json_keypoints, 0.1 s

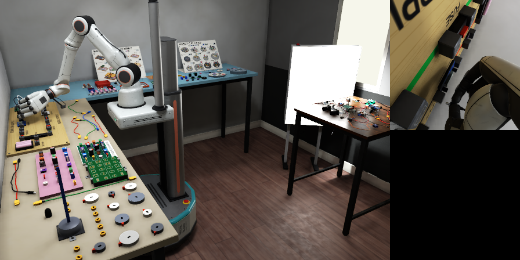R 669 -225 908, 88 -32 -35, 31 95 -6, 0, tips 24 53 154, 26 79 158, 9 64 88, -14 61 79, -32 60 72. Base. Camera 519 1767 1516, -41 -83 -39, -89 45 -2
{"arm": {"points": [563.3, -187.5, 949.4, 666.1, -234.9, 908.4, 672.4, -215.9, 907.2], "thumb": [23.9, 53.3, 154.4], "index": [26.5, 78.9, 158.2], "middle": [9.3, 63.9, 88.4], "ring": [-14.5, 61.4, 78.7], "little": [-31.7, 59.6, 71.6]}, "base": [0.0, 0.0, 0.000]}

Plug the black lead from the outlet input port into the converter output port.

{"arm": {"points": [562.4, -187.7, 949.1, 664.8, -234.8, 906.8, 671.4, -215.9, 906.5], "thumb": [25.6, 61.9, 150.3], "index": [27.7, 69.3, 152.3], "middle": [9.3, 64.1, 88.7], "ring": [-14.3, 61.2, 78.8], "little": [-31.1, 59.5, 71.5]}, "base": [0.0, -0.2, 0.000]}
